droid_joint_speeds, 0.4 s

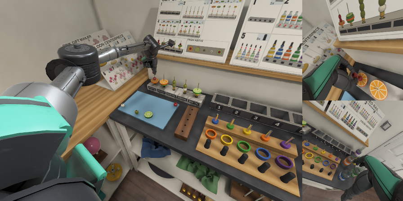R joints 71 56 -41 132 61 -103 58, 442 -177 282, 0 0 -100, 100 0 0, 96, tips 15 -12 123, 21 106 124, 4 106 125, -13 107 122, -28 104 102. L joints 97 53 -101 54 63 -61 71, 655 534 126, 6 -4 -100, -53 -85 0, 7, tips 15 -31 124, 16 -62 126, 6 -44 68, -10 -41 61, -21 -40 55. Torso joints 236. Base. Head 41 35. Camera 125 57 515, 53 53 -66, 65 -76 -9

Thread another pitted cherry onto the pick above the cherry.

[0.00, 0.00, 0.00, 0.00, 0.00, 0.00, 0.00, 0.00, 0.000, 0.000, 0.000, 0.000, 0.000, 0.000, 0.000, 0.000, 0.000, 0.000, 0.000, 0.000, 0.000, 0.000, 0.000, -0.11, -0.04, 0.01, -0.06, -0.02, 0.09, 0.05, 0.92, -0.003, 0.017, 0.004, -0.002, -0.016, 0.004, 0.000, 0.000, 0.000, 0.000, 0.000, 0.000, 0.000, 0.000, 0.000, 0.000, 0.000, 0.000, 0.000, 0.00, 0.00]
